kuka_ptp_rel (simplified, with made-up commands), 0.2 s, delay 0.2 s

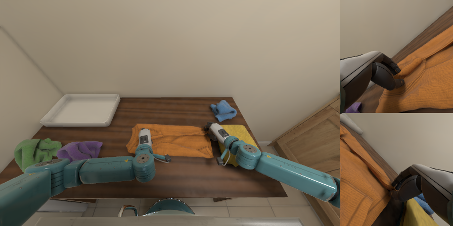R joints 24 58 -58 117 -26 -34 82, 475 -203 825, 47 17 -87, 81 29 50, 14, tips 15 33 124, 21 62 125, 4 61 125. L joints 42 29 -85 119 -25 -102 93, 435 115 828, 40 12 -91, -88 -23 -42, 21, tips 15 -29 124, 21 -65 126, 4 -65 125. Torso joints 301. Base. Head 0 49. Camera 149 0 1354, 66 0 -75, 0 -100 0

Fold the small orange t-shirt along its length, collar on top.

R: PTP_REL {A1 0.06, A2 0.60, A3 0.02, A4 1.00, A5 0.54, A6 -0.49, A7 -0.24}
R: GRIP(12.7)
L: PTP_REL {A1 0.89, A2 0.37, A3 4.42, A4 0.60, A5 8.42, A6 0.72, A7 -2.53}
L: GRIP(21.0)
